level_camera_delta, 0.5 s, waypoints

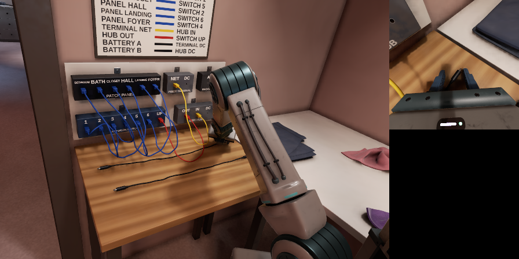R 188 538 990, 18 71 69, 97 1 -25, 44. Base. Camera 555, 5 45 89, 99 -11 0

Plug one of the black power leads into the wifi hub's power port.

R500504500500500500456 B500500500
